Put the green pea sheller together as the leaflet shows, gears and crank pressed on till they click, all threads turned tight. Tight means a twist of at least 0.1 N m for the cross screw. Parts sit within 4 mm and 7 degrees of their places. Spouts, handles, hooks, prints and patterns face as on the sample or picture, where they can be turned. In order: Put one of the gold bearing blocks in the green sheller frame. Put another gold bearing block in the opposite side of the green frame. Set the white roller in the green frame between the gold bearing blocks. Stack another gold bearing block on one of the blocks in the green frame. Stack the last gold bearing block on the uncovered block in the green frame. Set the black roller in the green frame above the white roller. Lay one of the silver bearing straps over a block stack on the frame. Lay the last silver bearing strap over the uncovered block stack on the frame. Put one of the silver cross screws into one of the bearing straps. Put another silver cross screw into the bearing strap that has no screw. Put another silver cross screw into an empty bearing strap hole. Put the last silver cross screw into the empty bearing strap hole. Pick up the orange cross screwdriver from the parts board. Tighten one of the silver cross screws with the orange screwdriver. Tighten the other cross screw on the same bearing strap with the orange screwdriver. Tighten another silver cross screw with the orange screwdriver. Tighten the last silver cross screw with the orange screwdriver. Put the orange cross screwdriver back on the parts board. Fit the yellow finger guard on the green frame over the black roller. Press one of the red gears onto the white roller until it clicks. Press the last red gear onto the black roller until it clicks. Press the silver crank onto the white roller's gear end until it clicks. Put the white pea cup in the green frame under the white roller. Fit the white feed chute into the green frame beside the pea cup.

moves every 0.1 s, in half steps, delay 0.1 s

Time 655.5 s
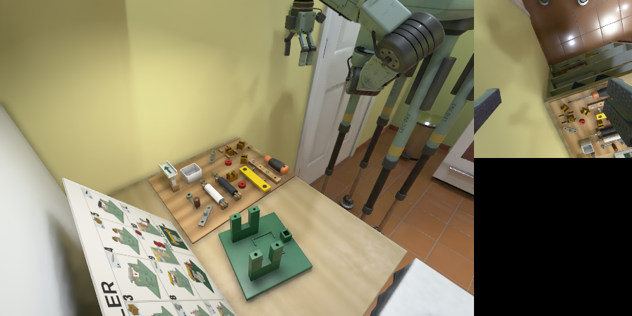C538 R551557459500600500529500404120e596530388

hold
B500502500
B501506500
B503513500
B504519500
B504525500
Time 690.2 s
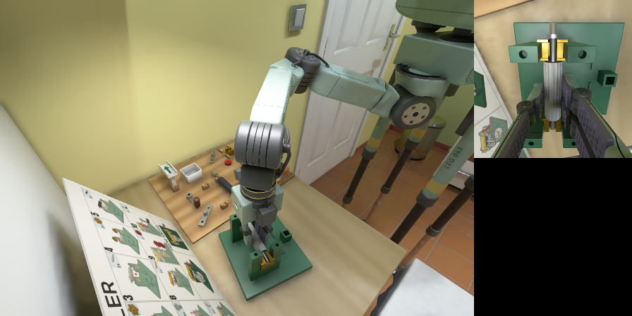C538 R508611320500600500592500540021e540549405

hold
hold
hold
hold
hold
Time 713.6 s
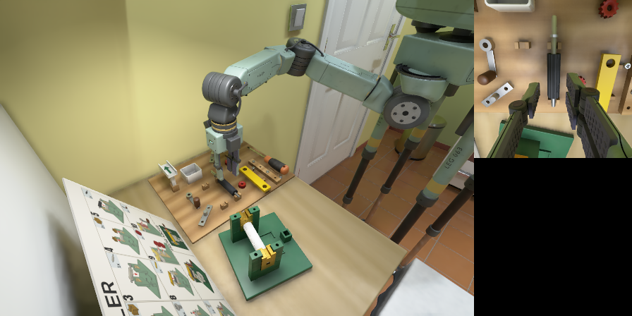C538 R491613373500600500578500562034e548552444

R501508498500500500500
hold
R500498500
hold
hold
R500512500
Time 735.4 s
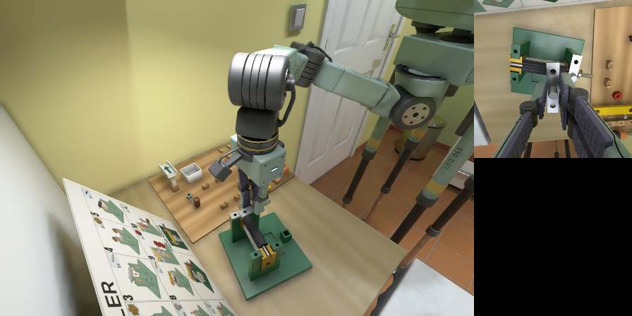C538 R509587319502600502450499587015e542544399

R522518436500520500500
R514540462500512500500
R506546482
R504540493
R501524498
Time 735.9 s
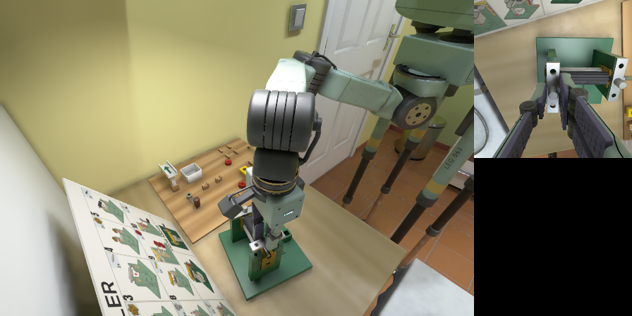C538 R513596308502600502459499591015e542548391

R500508500500502500500
hold
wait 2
R499502502
R499504502501500498500
R500508500
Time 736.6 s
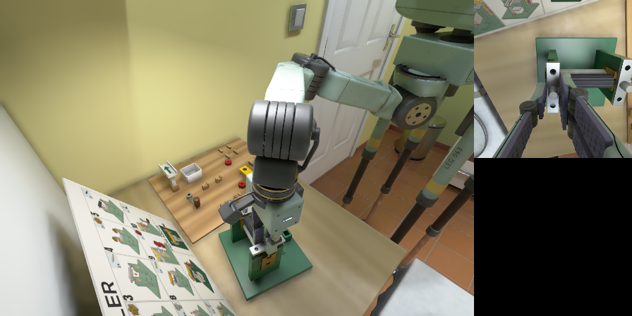C538 R513597309502600502460499592015e541549391

R501510498
R500510500
R500510500
R500510500
R500506500
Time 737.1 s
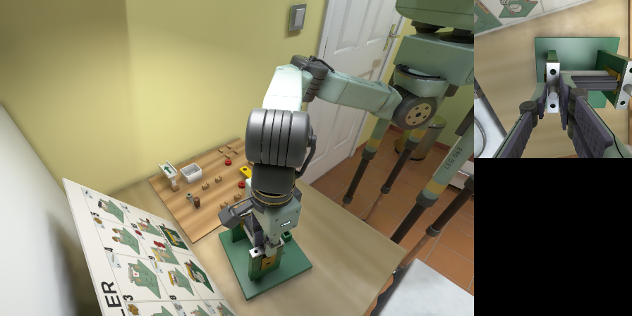C538 R513600308503600503460499592015e541550391

hold
hold
R500500500500500500511
hold
hold
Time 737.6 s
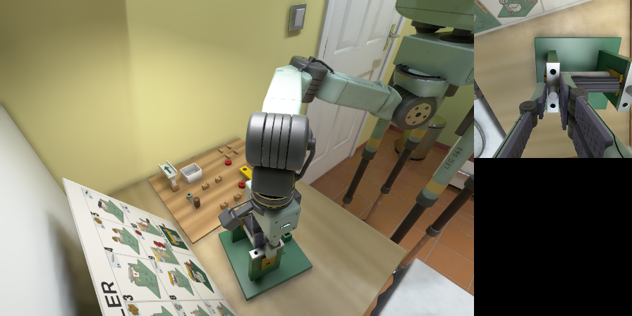C538 R513600308503600503460499592020e541550392

hold
hold
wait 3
R500480500
R500460504500500500489
R500454531500504500500
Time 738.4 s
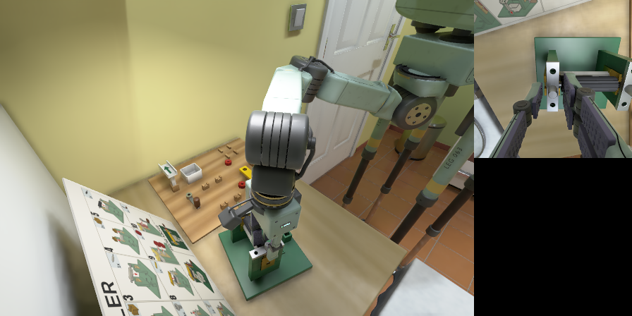C538 R513597309503600503460499592026e542548391

R501462561500508500500
R498486585499512502500e494492587
R498510597500514500500
R500522602500514500500
R500522605500514500500
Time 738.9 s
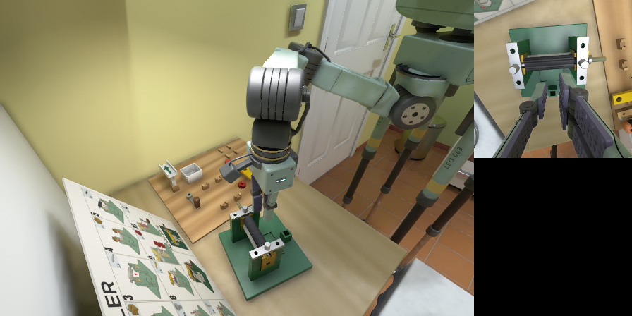C538 R513593329502600502469499595015e542546415

R499522607500514500500
R499522604500514500500
R500522605501516498500
R500520605501514498500
R499522607500514500500
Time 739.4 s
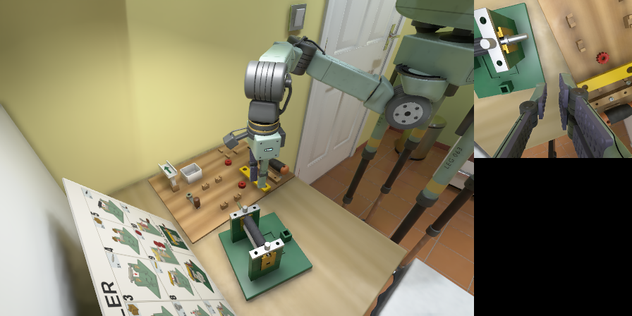C538 R513599358501600501483499598015e549548442

R499522604500514500500
R499522604500514500500
R500520602500514500500e548518575
R500520602500514500500e550522572
R499522599500514500500
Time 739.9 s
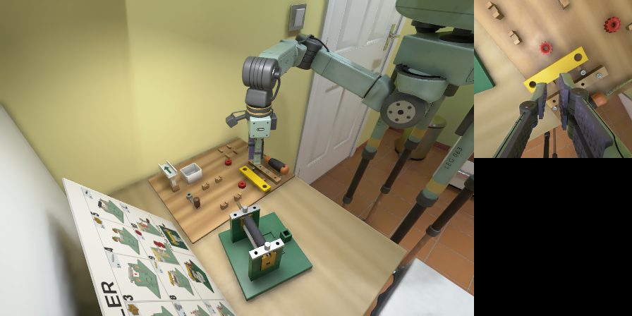C538 R513605387500600500496500600015e562552465

R499532583500512500500
R500542558500508500500
R499546530
R500542512
R501524503
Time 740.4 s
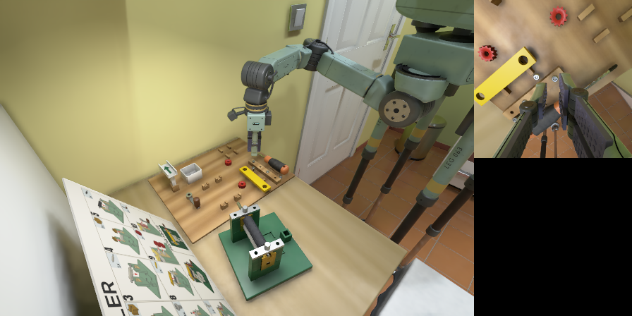C538 R513615403500600499504501600015e570558474

R500506500
hold
hold
R501510498
R501520498
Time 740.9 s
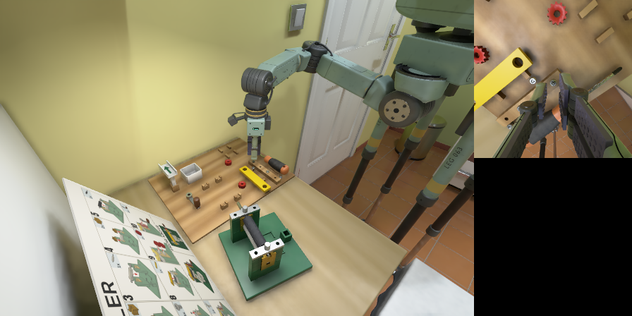C538 R513618404500600500504500600015e570559474

R500522500
R499516502
R500512500
R500510500
R500506500
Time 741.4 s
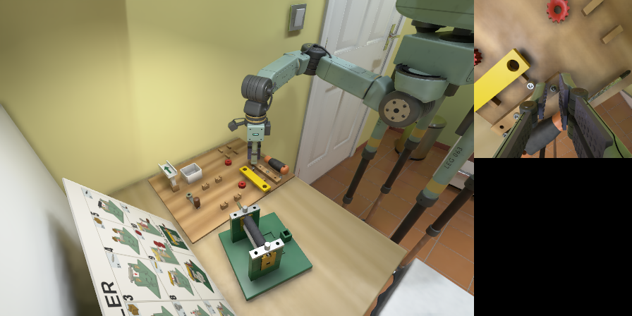C538 R513623404500600500504500600015e569561475

hold
hold
R500500500500502500492
hold
hold
hold
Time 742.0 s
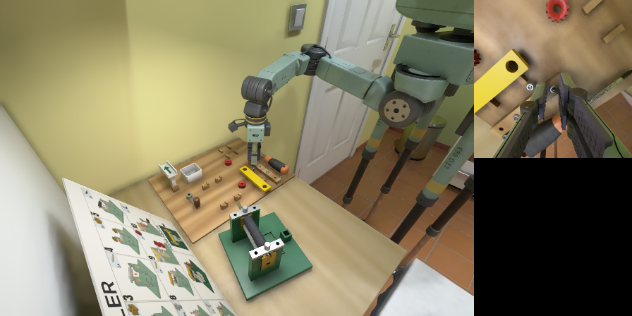C538 R513623404500600500505500600009e570561475

hold
hold
R500500500500498500497
hold
hold
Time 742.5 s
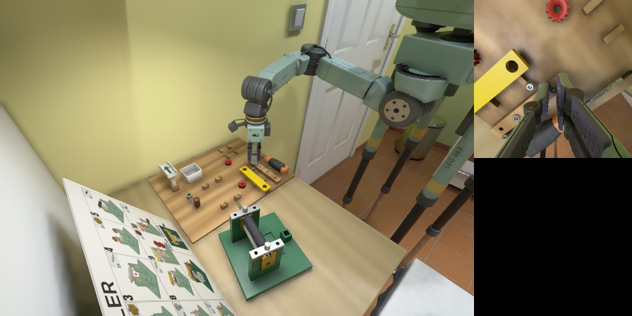C538 R513623404500600500504500600007e569561475

R498480499
R499458495
R503440476
R504434454
R505446426501498498500
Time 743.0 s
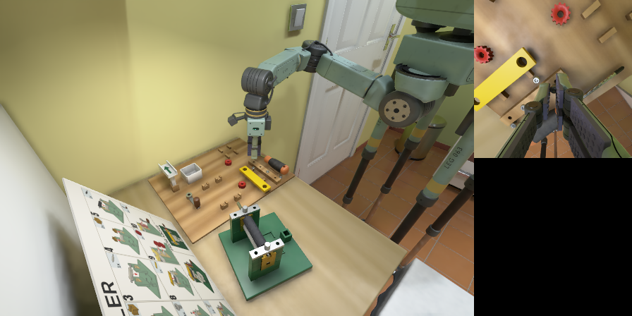C538 R513613400500600500504500600007e567555471

R507464406501496498500
R506474396500496500500
R505476401
R507474399500498500500
R508474397500496500500e457488423
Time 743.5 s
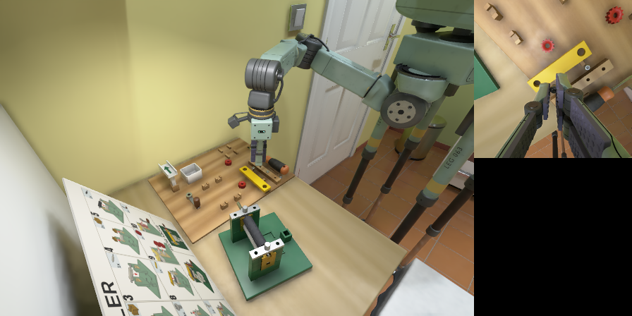C538 R515603374501600500501500600007e554548452

R508474397499496502500
R507476402499496502500
R505476401
R507476399498496499500
R507476399
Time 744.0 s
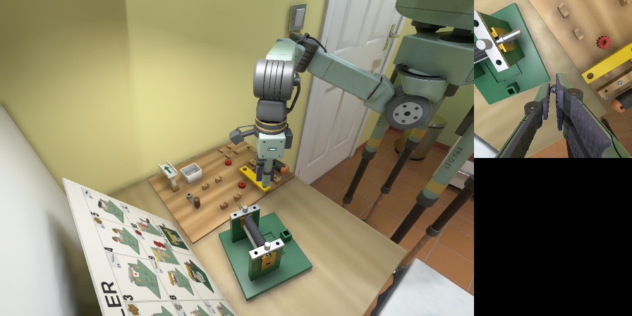C538 R517596346500600501498499600007e545544428

R505474401499498502500
R507474399499496502500
R507478402499496502500
R507494414
R506510431499498502500
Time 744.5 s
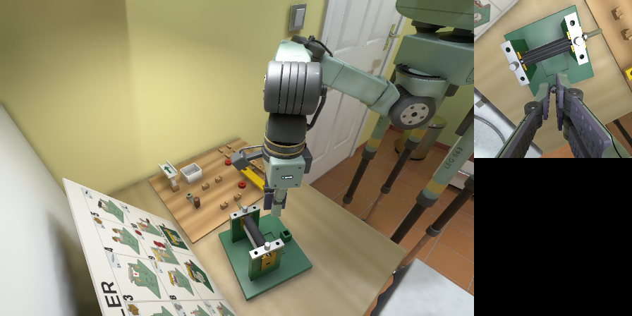C538 R518590318500600500495500600007e543542402

R503526460
R499534486
R498524499
hold
hold
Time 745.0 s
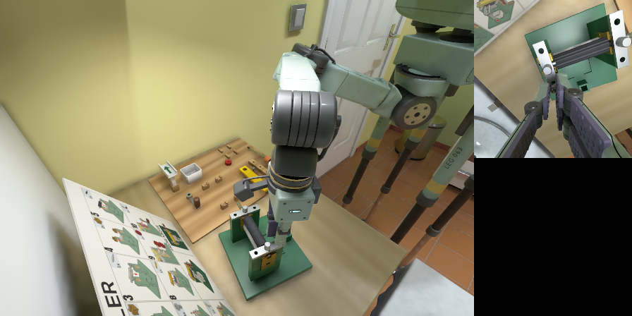C538 R519596311500600500494500600007e542545397

hold
hold
R498502499
R498506499
R498510499
R500512500
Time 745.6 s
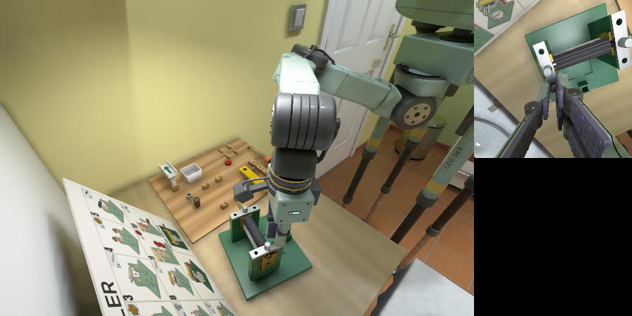C538 R519597311500600500494500600007e542545397

R500512500
R500510500
R500508500
hold
R500500500
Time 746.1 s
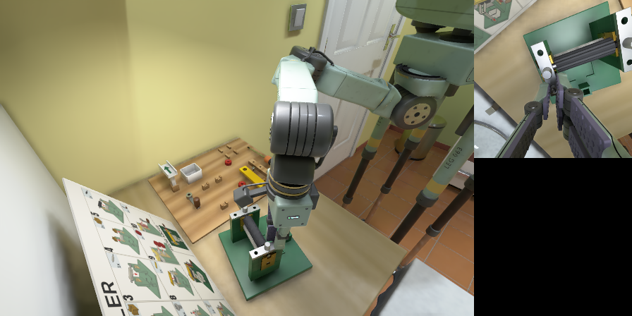C538 R519599311500600500494500600007e541546398

hold
hold
hold
hold
hold
R500500500500500500509
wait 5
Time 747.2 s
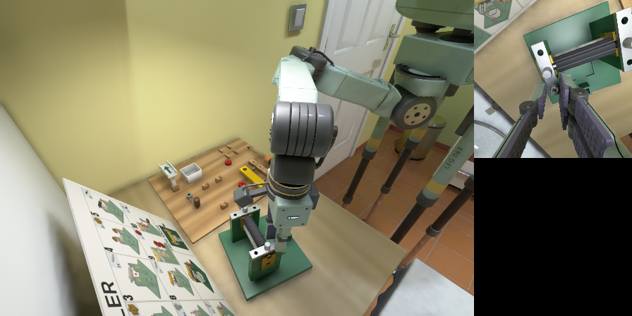C538 R519599311500600500494500600016e541546398

R500478500
R500460507501498498500
R498462538500492496500
R494480573502486492500
R490500594503480490500
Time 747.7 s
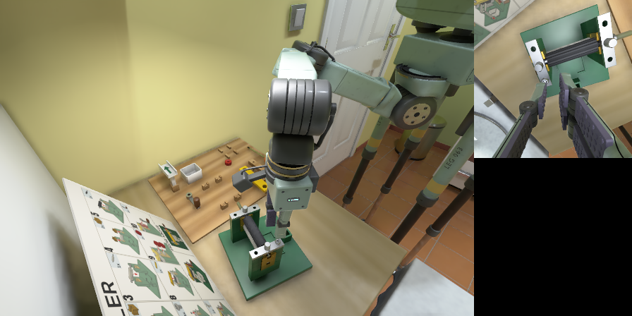C538 R518592319503600501488500599016e542543404

R493518601503478490500
R494524604503478490500
R492524607506478490500
R491524604506480490500
R492526603504480489500
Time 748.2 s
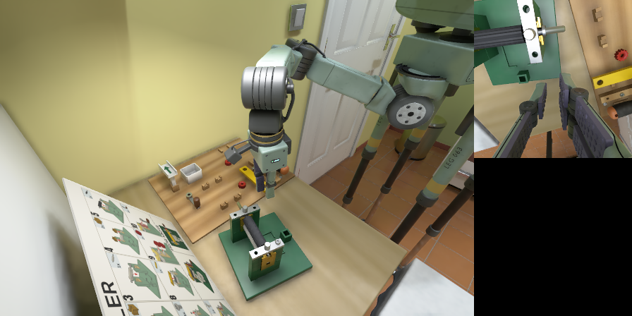C538 R516598350512599506466498594016e543548427

R493526605504478489500
R493524605506478490500
R492524603506480490500e524504561
R490524606506480490500e530494560
R492522603504478489500e528498554
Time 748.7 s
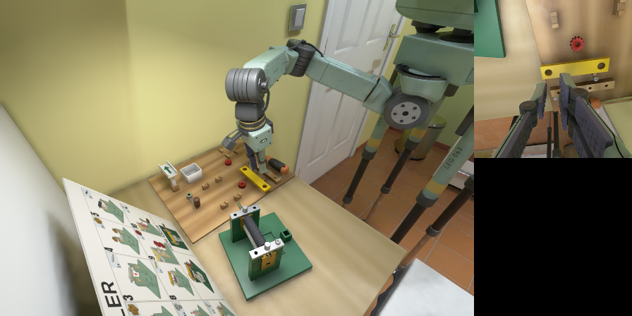C538 R514604376519597513450498586016e549550446

R492526603504478489500e528506554
R493536582504484493500e524496538
R495544560503488495500e518494525
R498544531e508506514
R498540511
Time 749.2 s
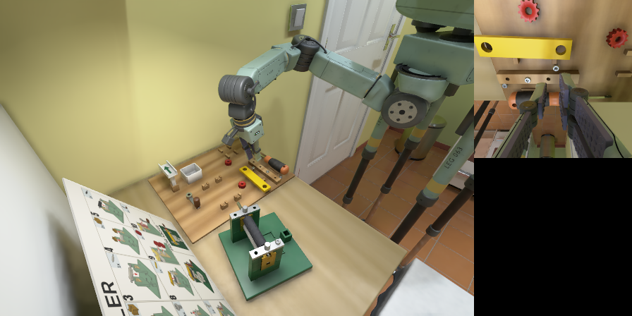C538 R513615396523596518438501578016e555551456

R500524500
hold
hold
hold
R500512500504498498500
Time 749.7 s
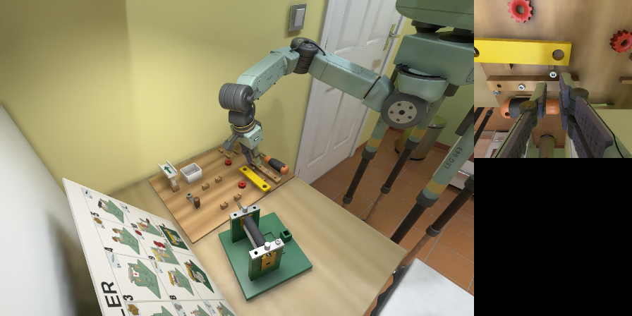C538 R513618396523596518438500579016e555553456

R500522500505498496500
R500524500503500495500
R500516500
R500512500
R500510500
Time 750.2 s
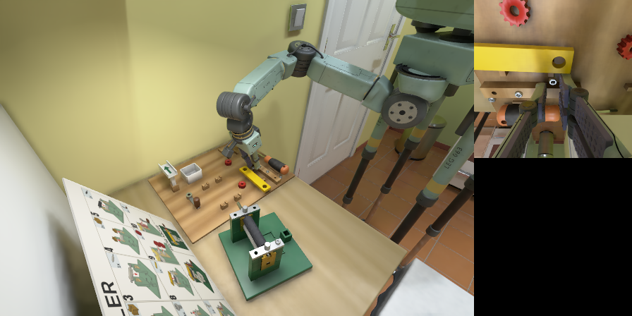C538 R513623396526595520438500578016e553555454

R500508500
hold
R500502500500500500493
hold
hold
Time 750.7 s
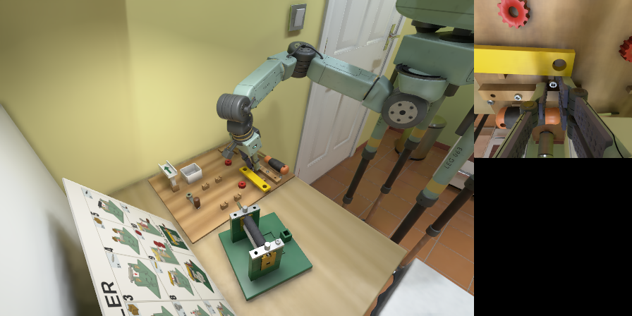C538 R513623396526594520438500578010e553556454

hold
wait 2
R500482500
R499462497
R499440486500504500500
R499428467500510500500
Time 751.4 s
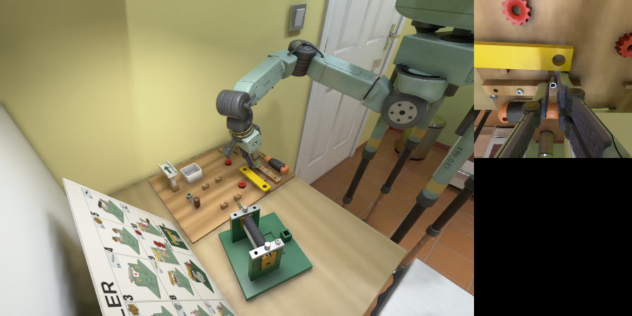C538 R513616395526595520439500579010e553552453

R496436440500516500500
R495452418500522500500
R496464409500526500500
R494466408500526500500
R494466408500526500500
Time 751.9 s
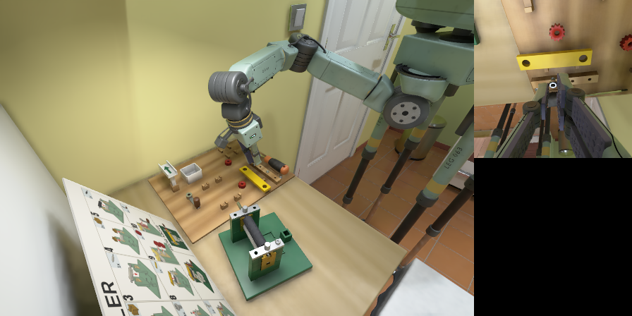C538 R512603376529595515454500589010e547546438

R495466406500526500500
R496466409500526500500
R494464408499526502500
R495464406499526502500
R496470409500526500500
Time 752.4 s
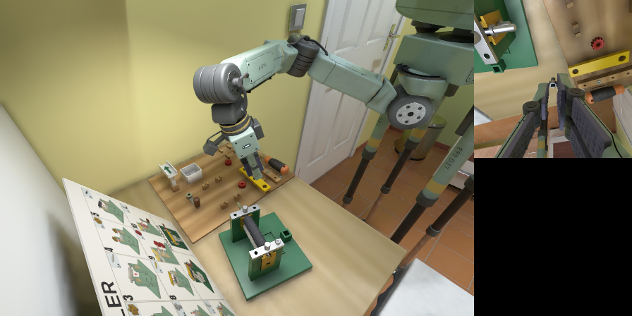C538 R510593350532595507478500597010e543543417

R495488422498522499500
R496506437497518501500
R498524464499510502500
R500532488
R500522500
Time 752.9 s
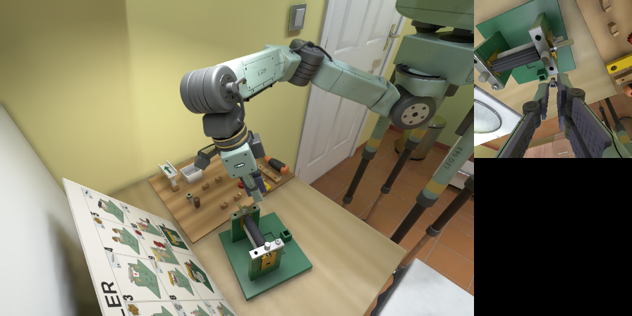C538 R509593334533595502493500600010e541546406

hold
hold
R500500500
hold
R500502500
R500504500
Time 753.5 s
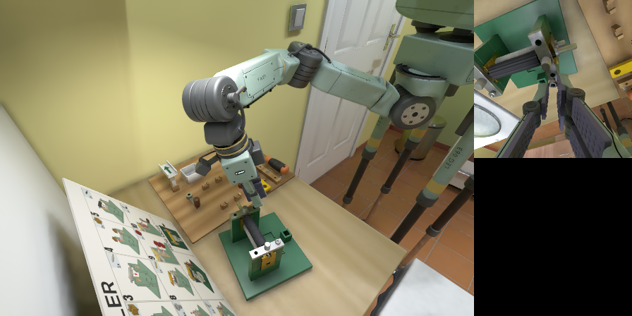C538 R509595334532595502493500600010e541546406

R498508499
R498510499
R500510500
R502512501
R500510500
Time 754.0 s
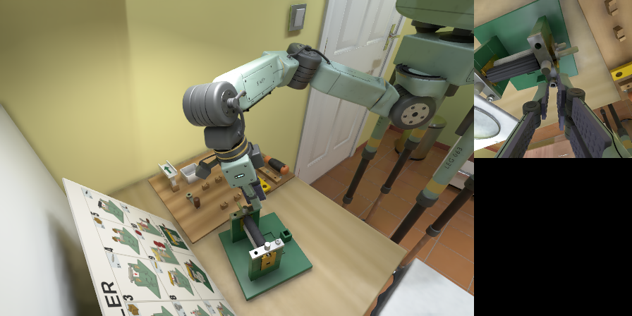C538 R509598334532595502493500600010e541547407

R500506500
R500500500
hold
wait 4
R500500500500500500506
hold
